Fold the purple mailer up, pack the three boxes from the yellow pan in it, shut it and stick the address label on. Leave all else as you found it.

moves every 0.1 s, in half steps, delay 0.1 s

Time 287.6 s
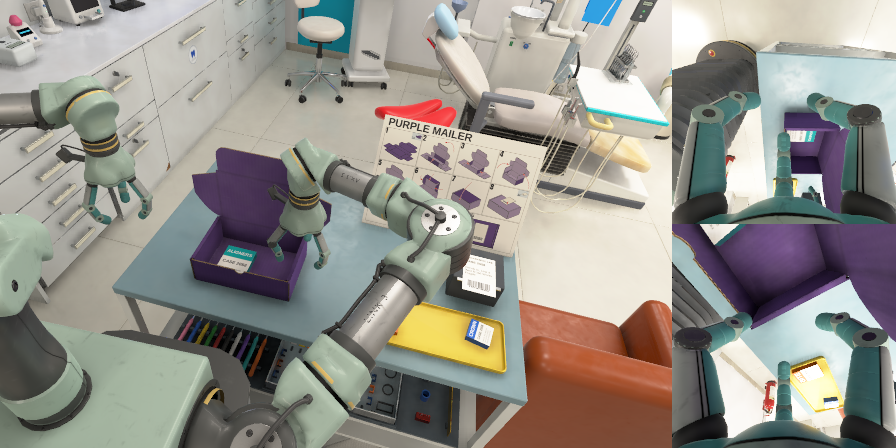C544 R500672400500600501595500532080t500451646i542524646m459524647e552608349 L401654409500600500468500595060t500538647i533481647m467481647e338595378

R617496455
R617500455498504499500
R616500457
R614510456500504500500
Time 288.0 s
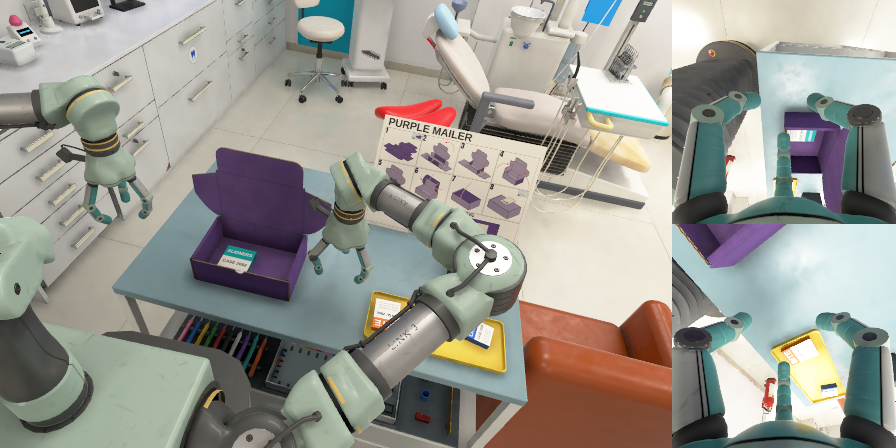C544 R521671393500600500596500529081t500451646i542524646m459524647e564610333 L402653409500600500468500595060t500538647i533481647m467481647e338595378

R610520458
R597546462500502500500
R577564469
R545552481
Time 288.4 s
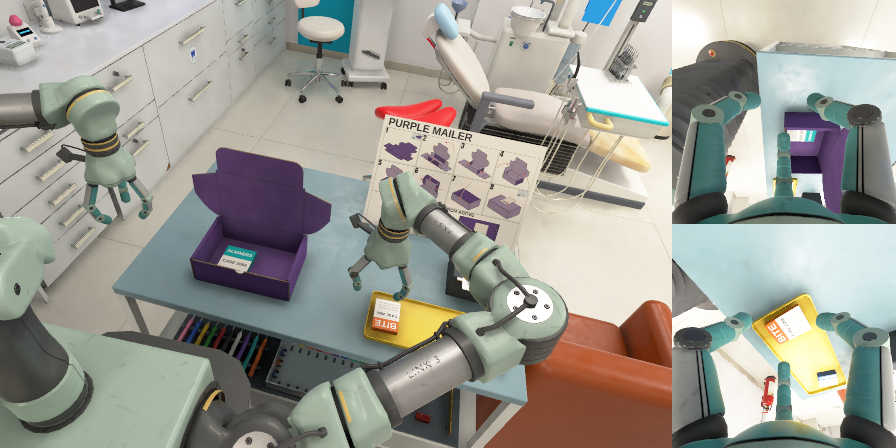C544 R541677386499600501596500528081t500451646i542524646m459524647e572616320 L402653409500600500468500595060t500538647i533481647m467481647e338595378

R518526492
hold
hold
hold
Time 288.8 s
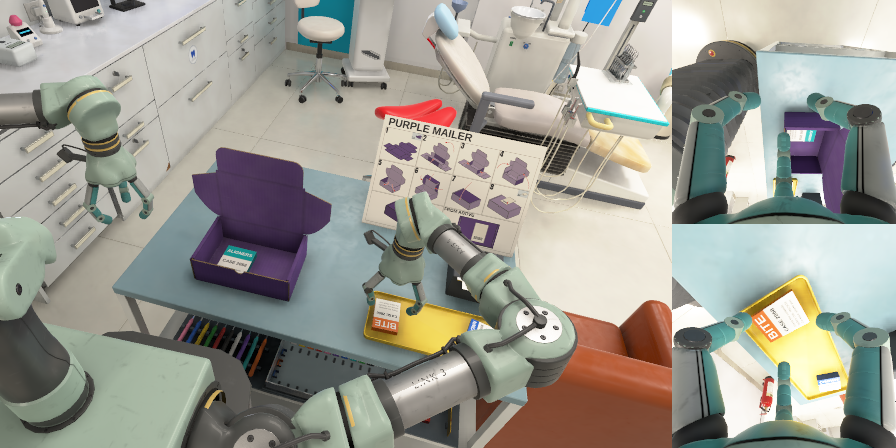C544 R545683384500600500596500528081t500451646i542524646m459524647e573618319 L402654409500600500468500595060t500538647i533481647m467481647e338595378

hold
hold
R497496498
hold
hold
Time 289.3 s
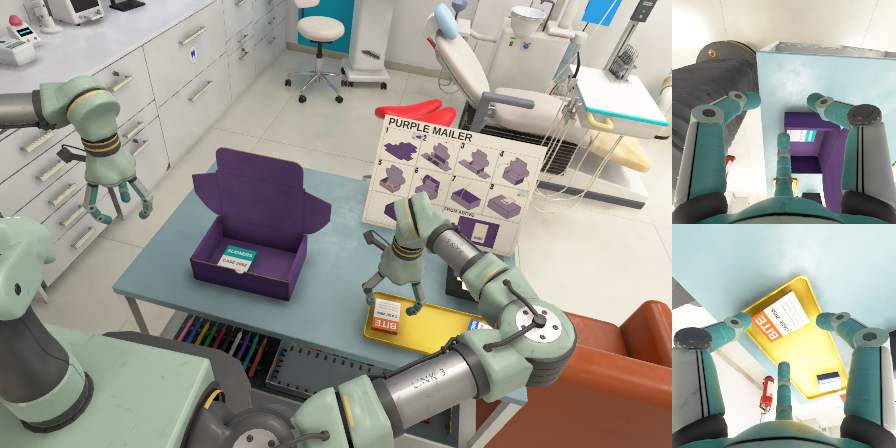C544 R545682384500600500596500528081t500451646i542524646m459524647e573618319 L402654409500600500468500595060t500538647i533481647m467481647e338595378

hold
R499502497500488500500t500496500i504502500m496502500
R500510496500474500500t500488500i510506500m489506500
R501516494500466500500t500489500
R502516492500464500500
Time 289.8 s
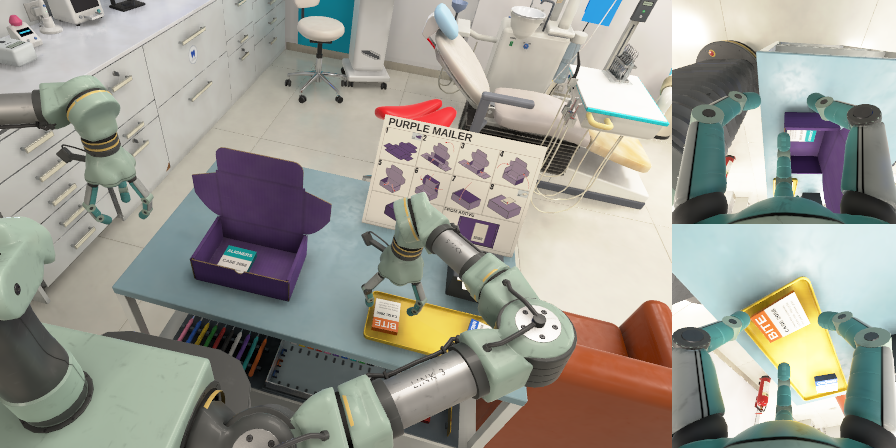C544 R545684384500600500593500537095t500444647i548528646m452527647e573618319 L402654409500600500468500595060t500538647i533481647m467481647e338595378

R502516492500464500500
R501516494500462500500
R501516494500462500500
R501514494500464500500
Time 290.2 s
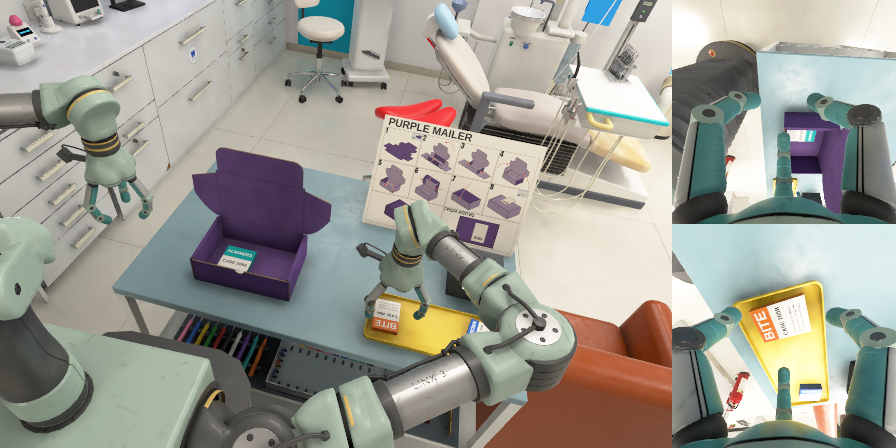C544 R546688383500600500580500560104t500440646i551530646m448530647e574620318 L402653409500600500468500595060t500538647i533481647m467481647e338595378

R502516492500466500500
R503518495500468500500
R503528495500478500500
R499536497
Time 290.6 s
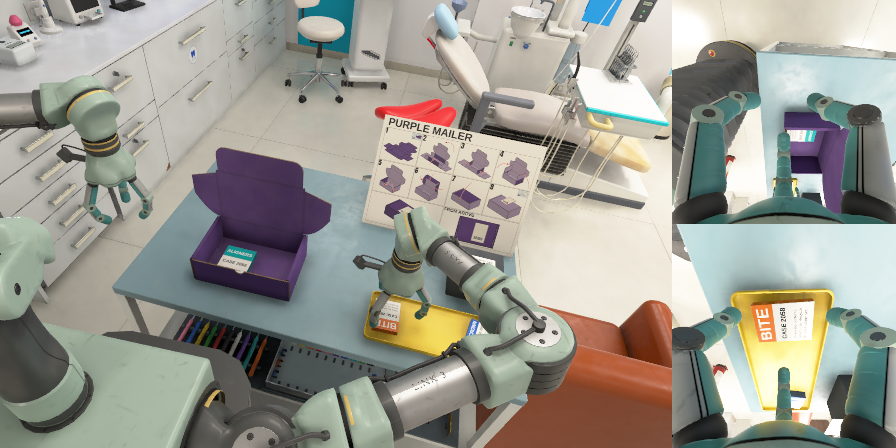C544 R546691382500600500567500574104t500440646i551530646m448530647e574621318 L402653409500600500468500595060t500538647i533481647m467481647e338595378

R499536497
R498528499
hold
hold
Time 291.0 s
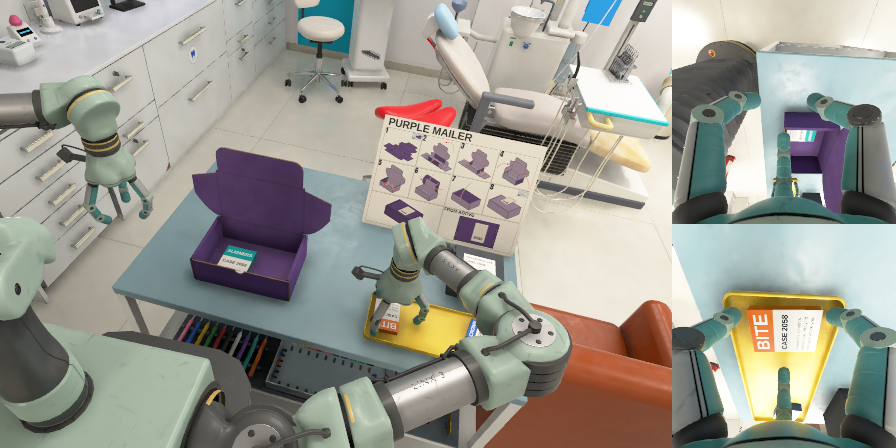C544 R546697382499600500566501575104t500440646i551530646m448530647e574624319 L402654409500600500468500595060t500538647i533481647m467481647e338595378

hold
Rt500506500i496497500m504498500
Rt500507500i495497500
Ri495497500m504498500
R499498497t500502500i495497500m504498500
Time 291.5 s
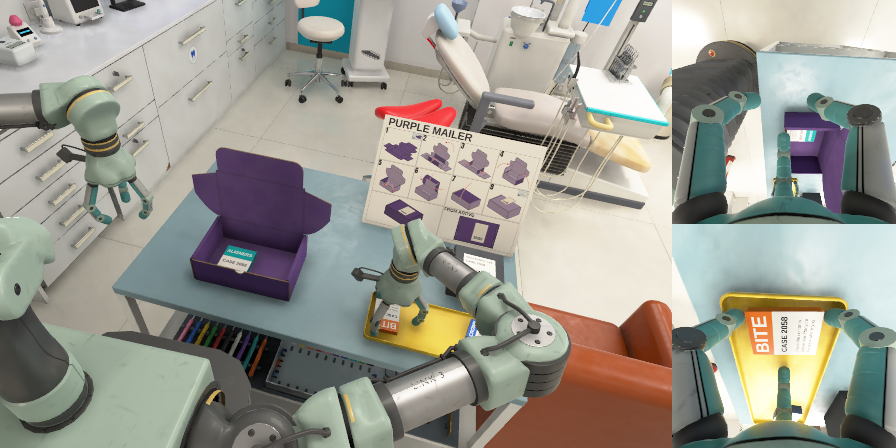C544 R546698382499600500566500575095t500445646i548528646m451528647e574624319 L402653409500600500468500595060t500538647i533481647m467481647e338595378

Rt500496500i499499500m504497500
Rm504497500
Rm504497500
Rm505498500
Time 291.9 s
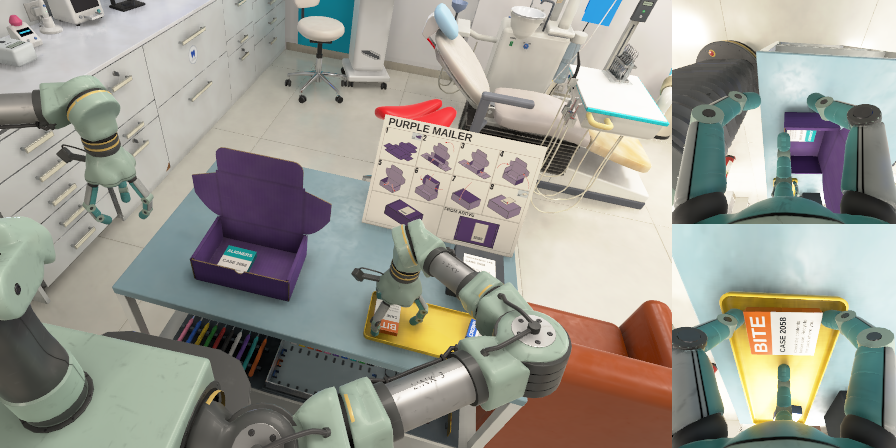C544 R546698382499600500566500575093t500442646i546527646m455525647e574624319 L402654409500600500468500595060t500538647i533481647m467481647e338595378

Rm505498500
Rm505498500
Rm504497500
Rm504497500
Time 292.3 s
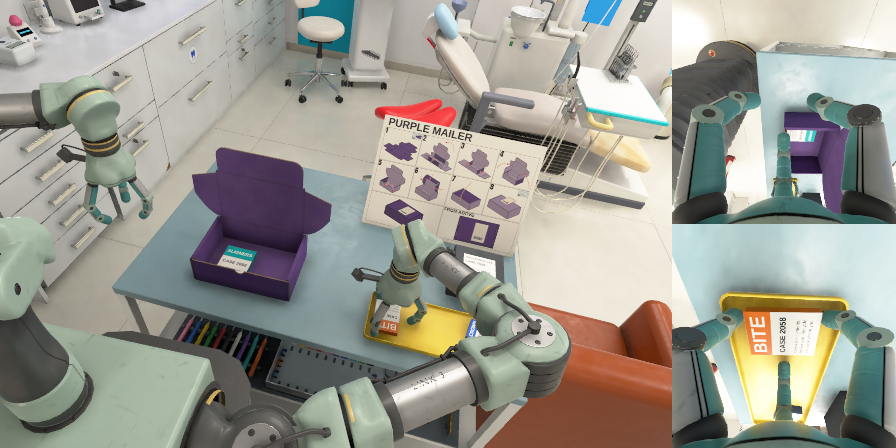C544 R546698382499600500566500575089t500442646i547527646m461523647e574624319 L402654409500600500468500595060t500538647i533481647m467481647e338595378

Rm504497500
Rm504498500
Rm504498500
Rm505498500
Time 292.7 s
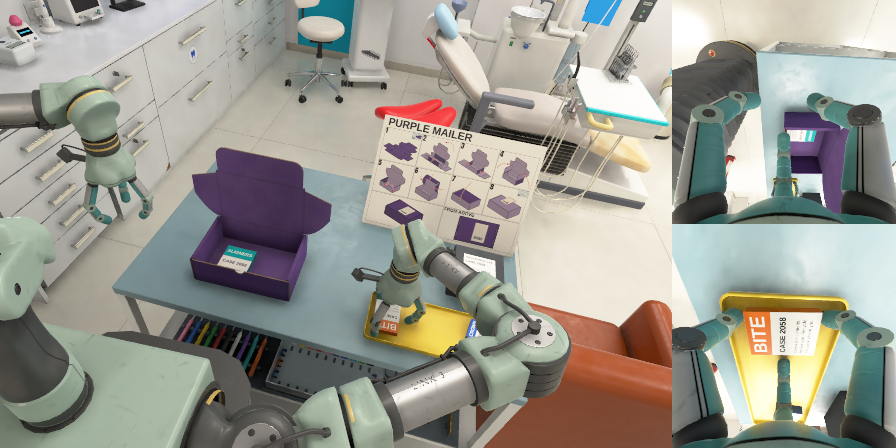C544 R546698382499600500566500575085t500442646i547527646m465520647e574624319 L402654409500600500468500595060t500538647i533481647m467481647e338595378

Rm504498500
Rm504497500
Rm504497500
Rm504497500
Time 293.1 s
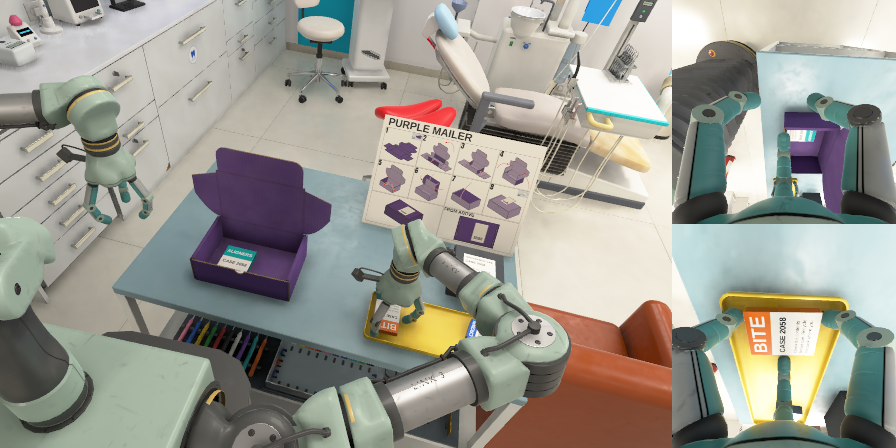C544 R546698382499600500566500575082t500442646i547527646m470517647e574624319 L402654409500600500468500595060t500538647i533481647m467481647e338595378

Rm505498500
Rm505498500
Rm505498500
Rm504497500
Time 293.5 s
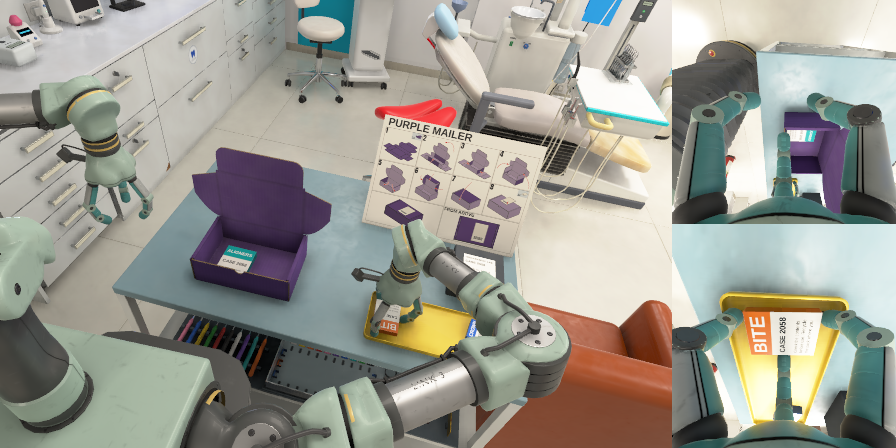C544 R546698382499600500566500575078t500442646i547527646m475514647e574624319 L402654409500600500468500595060t500538647i533481647m467481647e338595378

Rm504497500
Rm504497500
Rm505497500
Rm505497500
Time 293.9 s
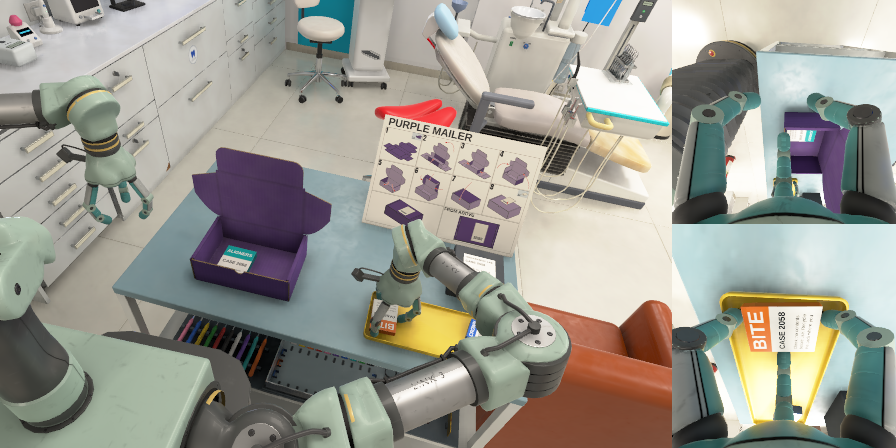C544 R546698382499600500566500575074t500442646i547527646m480511647e574624319 L402654409500600500468500595060t500538647i533481647m467481647e338595378

Rm505497500
Rm505497499
Rm505497499
Rt500505500i496498500m504498498
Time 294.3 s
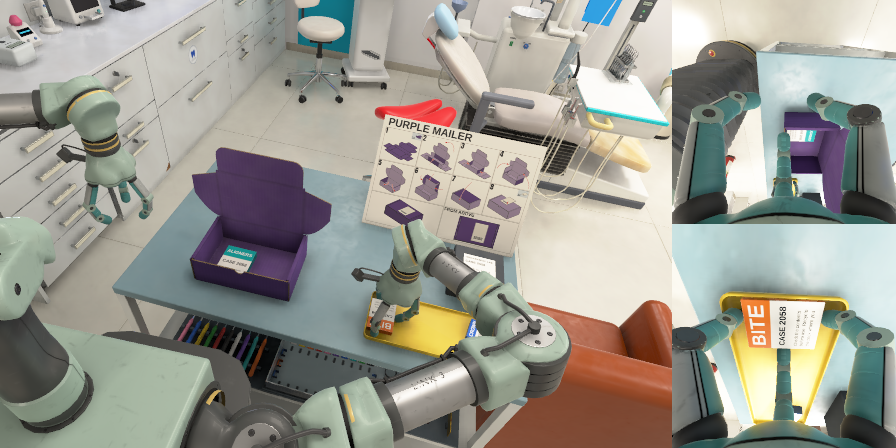C544 R546698382499600500566500575070t500442646i547527646m485508647e574624319 L402654409500600500468500595060t500538647i533481647m467481647e338595378

Rt500510500i490494500m508496496
R497496498t500514500i484491499m512494493
Rt500512499m512493493
Ri486491498
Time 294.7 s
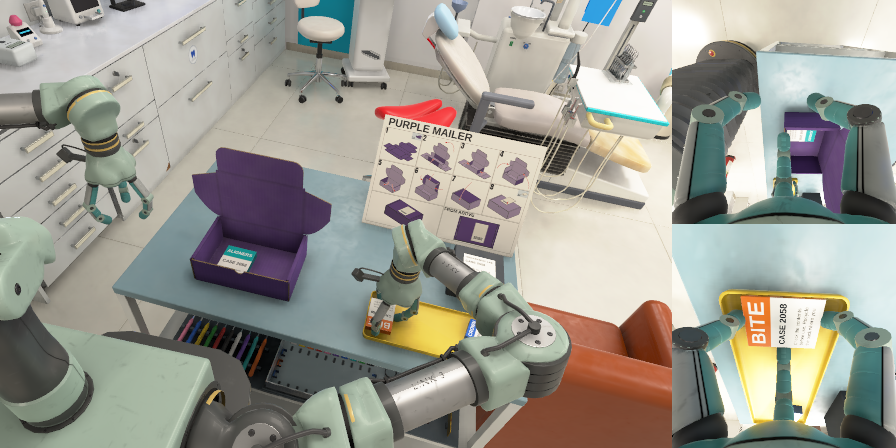C544 R546698382499600500566500575063t500446647i544526646m488507646e574624319 L402654409500600500468500595060t500538647i533481647m467481647e338595378

hold
hold
R500480500
R500458500
R495426502
